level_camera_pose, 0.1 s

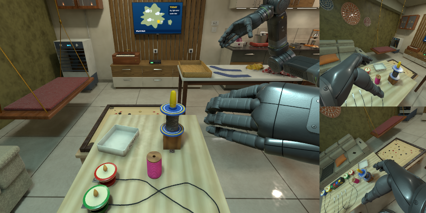R 307 73 721, -46 56 -69, -70 25 67, 96, tips 15 -12 123, 21 106 124, 4 106 125, -13 107 122, -28 104 102. L 143 137 218, 0 64 77, 94 27 -23, 96, tips 15 12 123, 21 -106 124, 4 -106 125, -13 -107 122, -28 -104 102. Base. Camera 537, 0 47 88, 100 0 0
R577518430454556431430525567096t500500500i500500500m500500500r500500500l500500500 L536534305500564577594527477096t500500500i500500500m500500500r500500500l500500500 B500500500

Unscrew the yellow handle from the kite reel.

R576518431455556431430526567096 L535534305500564577594527477096 B524478521
